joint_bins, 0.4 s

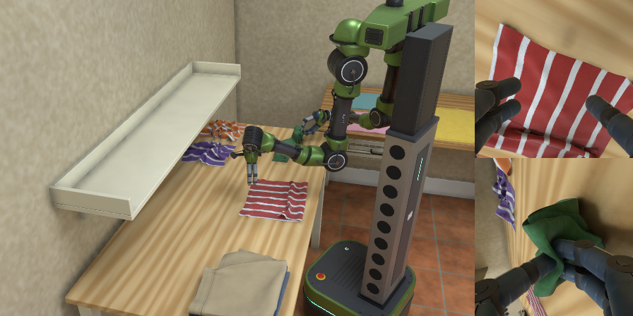R joints 26 -3 77 102 -87 73, 504 -174 63, 46 74 -49, -26 -42 -87, 0, tips 0 -6 142, 12 7 144, -12 7 144. L joints 47 -3 118 43 -111 104, 365 427 131, 0 1 -100, 70 -71 -1, 60, tips 0 39 145, 12 -38 147, -12 -38 147. Torso joints 678. Base. Camera -659 1669 1182, 57 -64 -51, -76 -65 -2

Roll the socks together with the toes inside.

135 131 118 130 118 122 0 128 128 128 128 128 128 128 128 128 128 128 128 128 128 128 122 128 128 128 128 128 128 128 128 128 128 128 128 128
